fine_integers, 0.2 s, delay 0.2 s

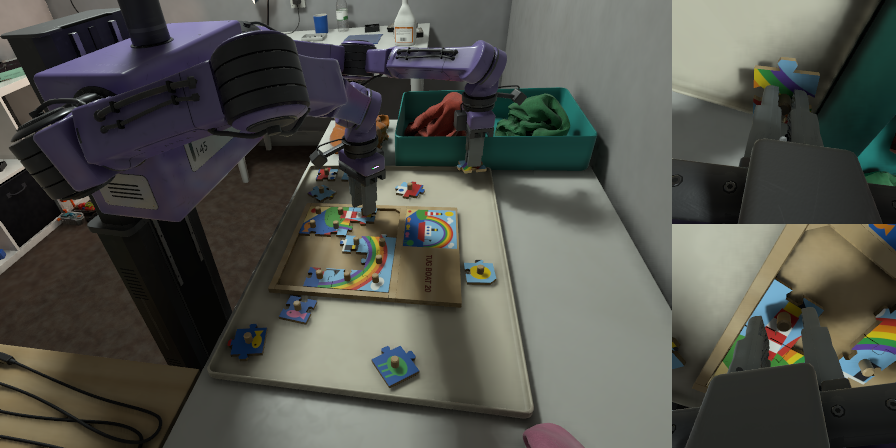R 365 100 41, -1 0 -100, 76 -65 0, 30. L 575 293 59, 1 0 -100, -27 96 0, 11. Base. Camera 575 -615 534, -29 76 -58, 95 29 -10
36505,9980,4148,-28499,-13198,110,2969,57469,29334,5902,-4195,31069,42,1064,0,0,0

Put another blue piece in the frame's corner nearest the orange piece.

41143,7256,6132,-28642,-12905,92,2969,50786,21525,7815,-10770,29465,56,665,-8,0,-2
